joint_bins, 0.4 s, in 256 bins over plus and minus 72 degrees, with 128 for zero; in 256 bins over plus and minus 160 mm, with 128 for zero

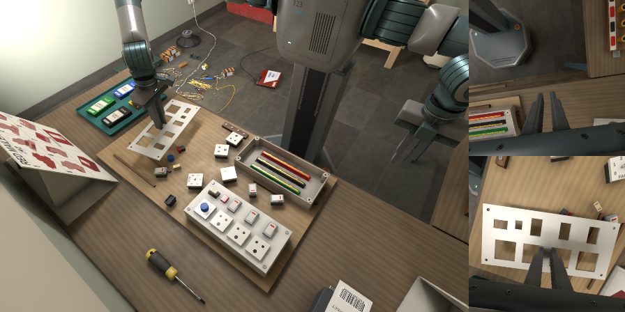R joints 108 47 -120 105 -84 70 -50, 597 -300 85, 2 0 -100, 97 23 2, 15. L joints 111 85 -101 139 98 -95 53, 363 415 168, 0 0 -100, 1 100 0, 14. Torso joints 710. Base. Camera 950 320 727, -48 -39 -79, -60 80 -3

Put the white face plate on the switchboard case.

128 111 135 134 130 129 119 0 128 128 128 128 128 128 128 29 128 128 128 128
